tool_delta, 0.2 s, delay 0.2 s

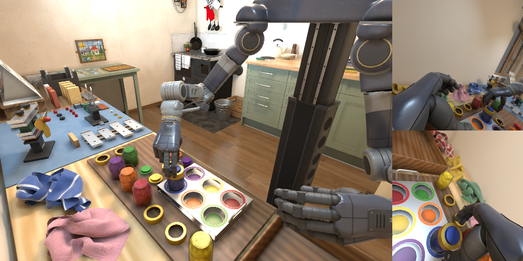R -70 403 519, 0 100 -1, -12 -1 -99, 62, tips 15 7 124, 24 85 125, 6 84 125, -10 42 59, -22 41 54. L 188 288 288, -59 38 71, 81 31 50, 76, tips 15 -1 124, 21 -92 125, 4 -92 125, -13 -93 122, -28 -94 107. Base. Camera 524, 0 47 88, 100 0 0

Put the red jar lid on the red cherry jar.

R484461481499499500496t500503500i500499500m500499500r500499504l500499504 L500500500500500500501t500501500i500499500m500499500r500500500l500500500 B500500500
